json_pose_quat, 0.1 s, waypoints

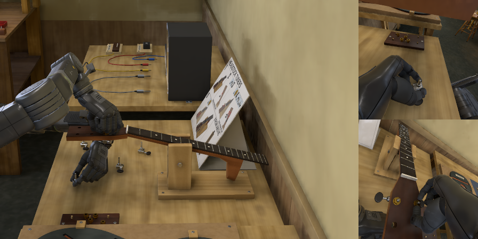R 533 -11 193, 0 0 -100, 80 -60 0, 6, tips 17 32 107, 18 62 108, 7 44 74, -10 42 64, -22 40 58. L 443 45 25, -69 -7 -72, -10 99 0, 6, tips 16 -32 124, 16 -60 125, 7 -45 63, -10 -43 56, -22 -41 51. Base. Camera 295 -1468 865, 28 88 -39, 96 -30 2
{"right": {"position": [0.533, -0.011, 0.193], "rotation": [0.001, 0.894, 0.447, -0.001], "gripper": 0.006, "thumb": [0.017, 0.032, 0.107], "index": [0.018, 0.062, 0.108], "middle": [0.007, 0.044, 0.074], "ring": [-0.010, 0.042, 0.064], "little": [-0.022, 0.040, 0.058]}, "left": {"position": [0.443, 0.045, 0.025], "rotation": [0.377, 0.048, -0.925, 0.020], "gripper": 0.006, "thumb": [0.016, -0.032, 0.124], "index": [0.016, -0.060, 0.125], "middle": [0.007, -0.045, 0.063], "ring": [-0.010, -0.043, 0.056], "little": [-0.022, -0.041, 0.051]}, "base": [0.000, 0.000, 0.000]}

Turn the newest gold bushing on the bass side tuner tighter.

{"right": {"position": [0.536, -0.009, 0.193], "rotation": [0.000, 0.760, 0.650, -0.001], "gripper": 0.008, "index": [0.019, 0.062, 0.108], "middle": [0.007, 0.044, 0.073], "ring": [-0.010, 0.041, 0.065], "little": [-0.021, 0.039, 0.059]}, "left": {"position": [0.443, 0.045, 0.021], "gripper": 0.000, "thumb": [0.016, -0.040, 0.122], "index": [0.017, -0.052, 0.123], "little": [-0.021, -0.040, 0.052]}}
